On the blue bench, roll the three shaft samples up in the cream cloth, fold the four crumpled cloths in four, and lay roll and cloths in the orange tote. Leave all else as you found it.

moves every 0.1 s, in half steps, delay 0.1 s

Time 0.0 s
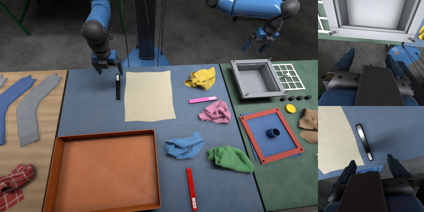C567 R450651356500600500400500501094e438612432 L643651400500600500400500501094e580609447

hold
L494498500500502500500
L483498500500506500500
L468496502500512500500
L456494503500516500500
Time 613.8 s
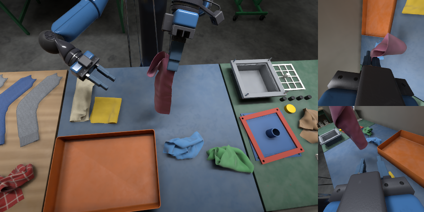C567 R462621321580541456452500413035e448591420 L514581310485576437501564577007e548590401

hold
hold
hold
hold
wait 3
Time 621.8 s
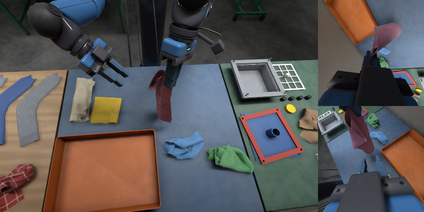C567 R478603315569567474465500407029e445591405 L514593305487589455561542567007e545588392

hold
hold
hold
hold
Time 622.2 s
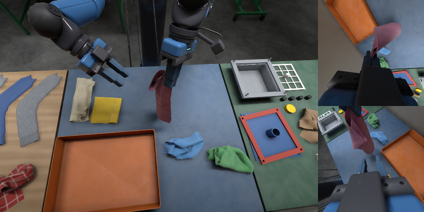C567 R478603315569567474464500407029e445591405 L514593305487589455561542567007e545588392

hold
hold
hold
hold
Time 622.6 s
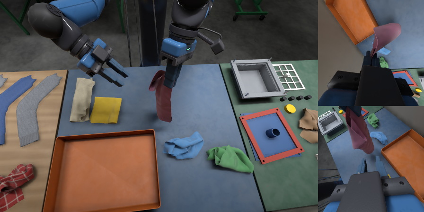C567 R478603315569567474464500407029e445591405 L514593305487589455561542567007e545588392

hold
hold
hold
hold
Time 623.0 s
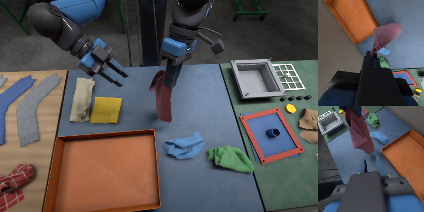C567 R478603315569567474464500407029e445591405 L514593305487589455561542567007e545588392

hold
hold
hold
hold
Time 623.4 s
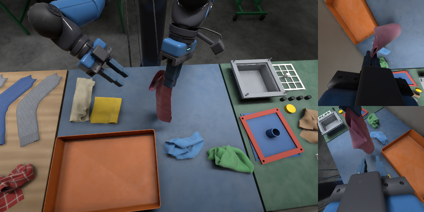C567 R478603315569567474464500407029e445591405 L514593305487589456561542567007e545588392

hold
hold
hold
hold
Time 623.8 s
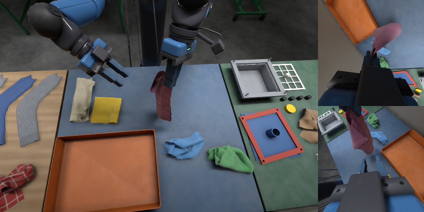C567 R478603315569567474464500407029e445591405 L514593305487589455561542567007e545588392

hold
hold
hold
hold
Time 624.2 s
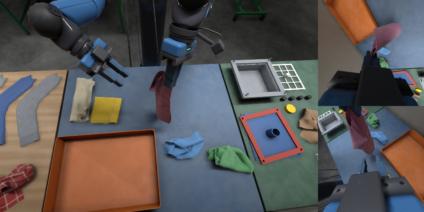C567 R478603315569567474464500407029e445591405 L514593305487589455561542567007e545588392

hold
hold
hold
hold
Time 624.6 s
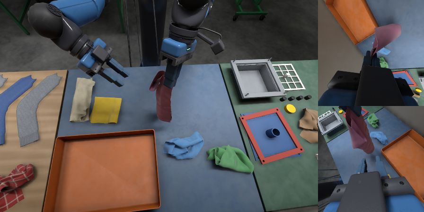C567 R478603315569567474464500407029e445591405 L514593305487589455561542567007e545588392

hold
hold
hold
hold
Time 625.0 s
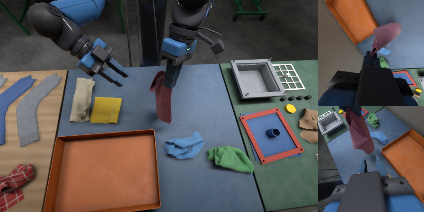C567 R478603315569567474464500407029e445591405 L514593305487589456561542567007e545588392

hold
hold
hold
hold
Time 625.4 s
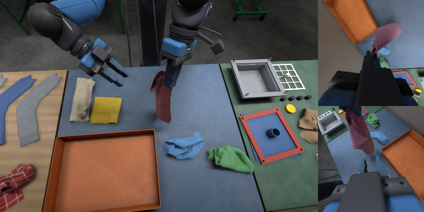C567 R478603315569567474464500407029e445591405 L514593305487589455561542567007e545588392

hold
hold
hold
hold
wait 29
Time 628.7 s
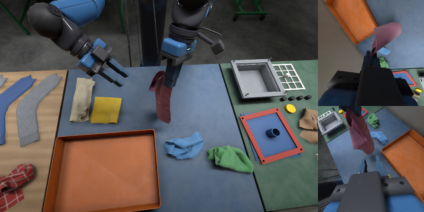C567 R478603315569567474464500407029e445591405 L514593305487589455561542567007e545588392

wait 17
L501498502500502500500
hold
R503500501499498498503 L500500500500502500500
R503500501499496498500 L497500499500506500500
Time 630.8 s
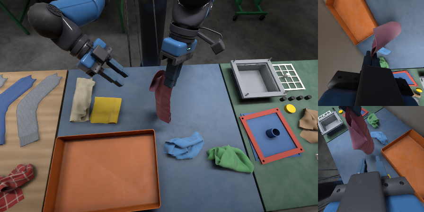C567 R478603315569567474464500407029e445591405 L514593305487589456562542566007e545588392

R504500500499494498500 L497500499500508500500
R504500500499494496500 L498500501500510500500
R506500500500492496500 L498502501500512500500
R506500500500490496500 L496502500500516500500
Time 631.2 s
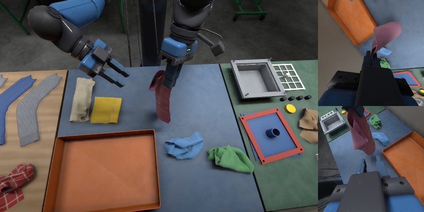C567 R479603315572565476468500405032e444590404 L513593305485589456566542563007e545588392

R509500501500490494500 L494500500500518500500
R509500501500490494503 L496500500500518500500
R509500501500488494500 L496502500500518500500
R509500501500488494500 L496502500500518500500
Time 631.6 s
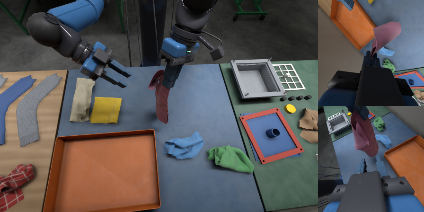C567 R481604315576562482475501403032e444590402 L512594305479589459573542554007e546588391

R509500501500488494504 L496500500500518500500
R507500501499488496500 L496500500500518500500
R507500501499490496500 L496500501500518500500
R509500501500490494500 L496502501500518500500
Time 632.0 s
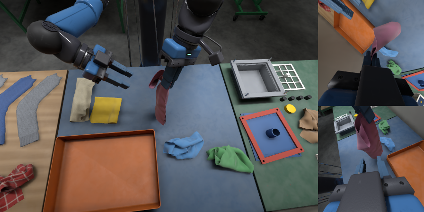C567 R482604315580559488485502401036e444590398 L511594305474589462580542543007e546588390

R510500503500488494503 L494502500500518500500
R507500501500488494500 L494500500500518500500
R507502501500488494500 L496500501500518500500
R507502501500488494500 L496502501500518500500
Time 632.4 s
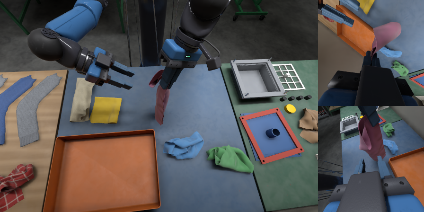C567 R484604315583555495493502400039e443589395 L510595305469589466585542532007e546587389

R509500501500490494500 L496502500500518500500
R509500501500490496500 L496500500500518500500
R507500501500488496503 L496500501500516500500
R507500501500488494500 L496500501500518500500
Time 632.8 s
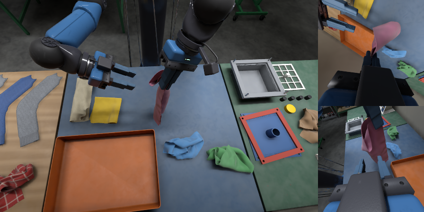C567 R486604315586551503503502400039e443588391 L509595305464589471589542519007e547587387

R507500501500488494504 L496502501500518500500
R507500501498488494500 L496502500501518502500
R507500501498490494505 L496500500500518500500
R507500501500492496500 L496500501500516500500
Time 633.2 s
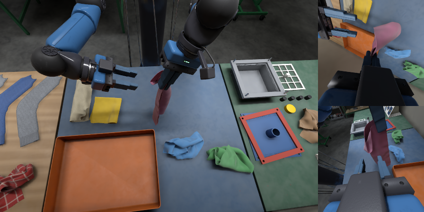C567 R488604315588547511512500401039e443587388 L508595305460589477590542506007e547586384

R507500501500492496505 L497500503500514500500
R504500500501492497500 L498500501500510500500
R503500501499494498500 L498500501500508500500
R503500501499496498500 L500500500500506500500
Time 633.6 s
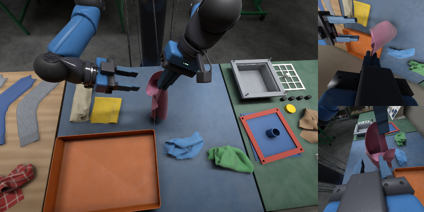C567 R489605315588545516518500402045e443586385 L508596305458589480591542498007e547586383

L500500500500504500500
hold
hold
hold
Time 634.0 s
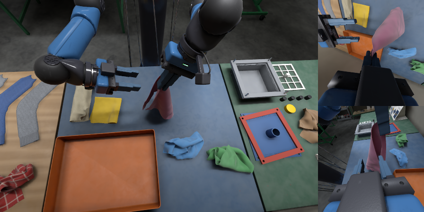C567 R489605316588544517519500402045e443586385 L508596305458589482591542496007e547586383

hold
hold
hold
hold
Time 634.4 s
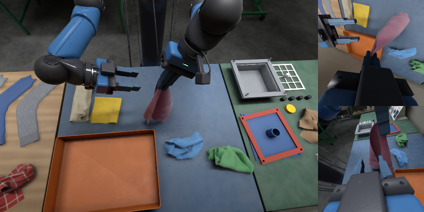C567 R489605316588544517519500402045e443586385 L508596305458589481591542496007e547586383

hold
hold
hold
hold
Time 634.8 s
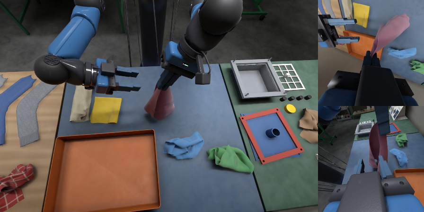C567 R489605316588544517519500402045e443586385 L508596305458589481591542496007e547586383

hold
hold
hold
hold
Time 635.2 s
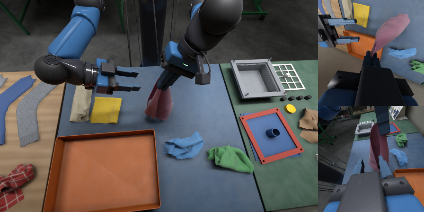C567 R489605316588544517519500402045e443586385 L508596305458589481591542496007e547586383

hold
hold
hold
hold
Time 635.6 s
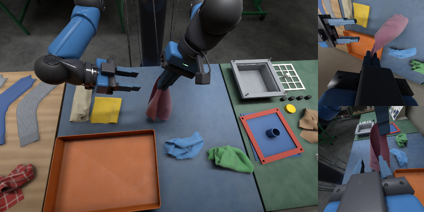C567 R489605316588544517519500402045e443586385 L508596305458589481591542496007e547586383

hold
hold
hold
hold
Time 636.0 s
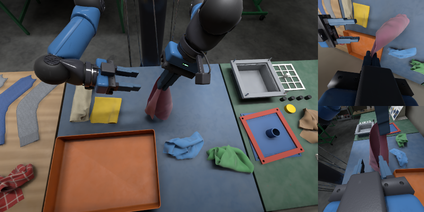C567 R489605316588544517519500402045e443586385 L508596305458589481591542496007e547586383

hold
hold
hold
hold
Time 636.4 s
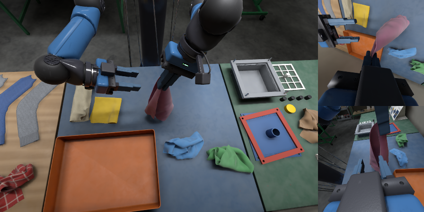C567 R489605316588544517519500402045e443586385 L508596305458589481591542496007e547586383

hold
hold
hold
hold
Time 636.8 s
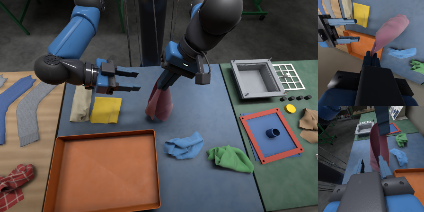C567 R489605316588544517519500402045e443586385 L508596305458589481591542496007e547586383

hold
hold
hold
hold
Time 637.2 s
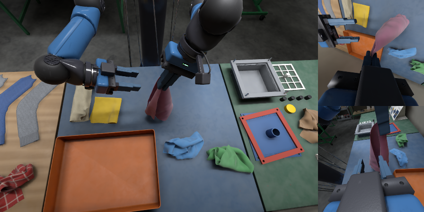C567 R489605316588544517519500402045e443586385 L508596305458589481591542496007e547586383

hold
hold
hold
hold
hold
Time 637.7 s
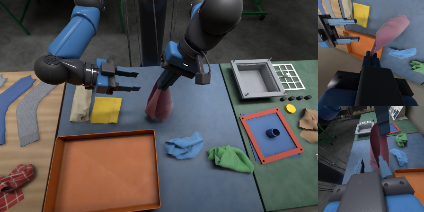C567 R489605316588544517519500402045e443586385 L508596305458589481591542496007e547586383

hold
hold
hold
hold
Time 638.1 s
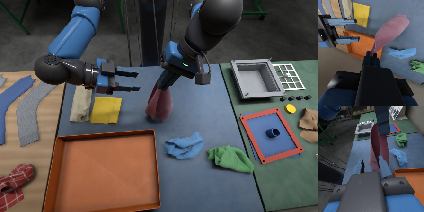C567 R489605316588544517519500402045e443586385 L508596305458589481591542496007e547586383

hold
hold
hold
hold
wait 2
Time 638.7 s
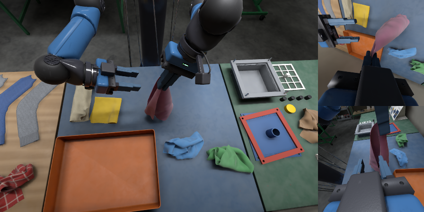C567 R489605316588544517519500402045e443586385 L508596305458589481591542496007e547586383

hold
hold
hold
hold
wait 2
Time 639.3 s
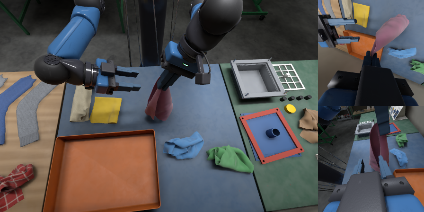C567 R489605316588544517519500402045e443586385 L508596305458589481591542496007e547586383

hold
hold
hold
hold
hold
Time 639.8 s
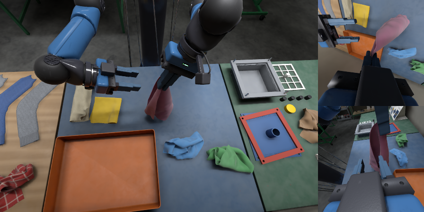C567 R489605316588544517519500402045e443586385 L508596305458589481591542496007e547586383

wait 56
R500502500 L501498502
R498504501 L501496502497500499500
R494508502499502498500 L503494501497498497500
R491510504499504498497 L504492500496496495500
R488514503499504498500 L505488502493496494500
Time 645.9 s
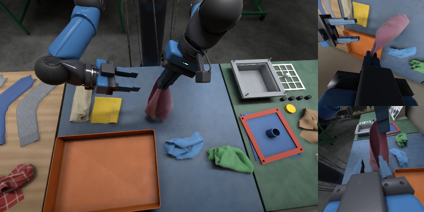C567 R489606316588544517518500402045e443586386 L508595305459589480591541496007e547586383

R486516501499504498500 L506486504491496493500
R484520502501506497500 L510484503490494491500
R482524503501506497500 L510482503492492490500
R483526505499508498500 L510482503491492488500
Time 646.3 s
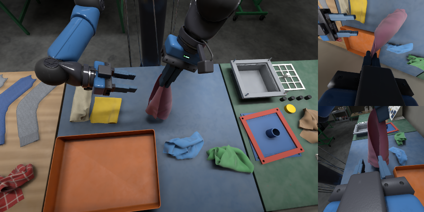C567 R486609316590542513515500401042e442587388 L510592306465589473593536497007e546586385

R482526503499508498496 L510482503489492489500
R480526504502506499500 L510480504489494489500
R480526504502506499500 L510480504489494489500
R483526505499508498500 L510480503489492489500
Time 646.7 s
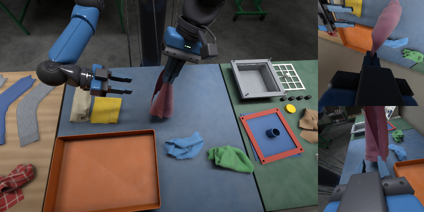C567 R481615317591541509510500400038e441588390 L512588306473590464596528499007e545587386

R482526503499508498497 L510480503490492491500
R480526504499508498500 L510480503490494491500
R480524504499506498500 L512482502489494489500
R483522505501506497500 L510482503490494491500
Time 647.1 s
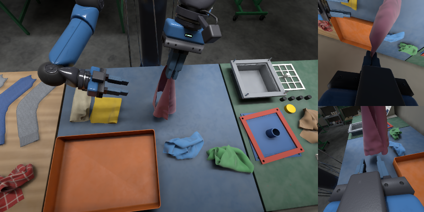C567 R477622318592539503503499400035e440589393 L514583307483588455598520503007e544587388

R486518503 L508484503493494492500
R490516502500504500500 L508488503493494494500
R491512499500504500497 L505490502493496494500
R494510502500504500500 L503492501
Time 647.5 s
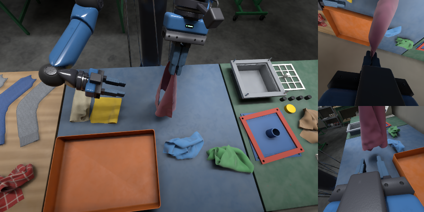C567 R474625318593538500500500400035e440589394 L516581308489586450599516506007e543587389

R496506501 L503494501499498498500
L503498501499498498500
L500500500
hold
